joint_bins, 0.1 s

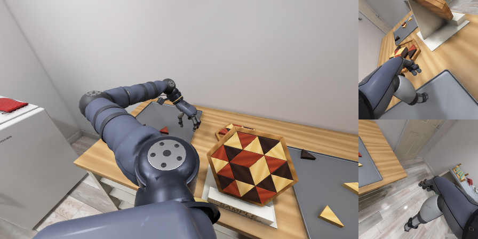R joints 97 38 -56 89 -114 103 -139, 598 -216 342, 0 0 -100, 100 0 0, 96, tips 15 -12 123, 21 106 124, 4 106 125, -13 107 122, -28 104 102. L joints 89 130 -95 96 131 -73 -77, 203 592 81, 4 -7 -100, -81 58 -8, 55, tips 14 -12 125, 24 -82 126, 6 -82 126, -10 -40 65, -21 -39 59. Torso joints 639. Base. Head 80 37. Camera 65 85 525, 14 78 -61, 98 -18 0

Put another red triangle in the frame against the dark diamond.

128 128 128 128 128 128 128 255 128 128 128 128 128 128 128 128 128 128 128 128 128 128 128 129 130 127 115 127 112 105 147 128 128 128 128 128 128 128 128 128 128 128 128 128 128 128 128 128 128 128 128 128
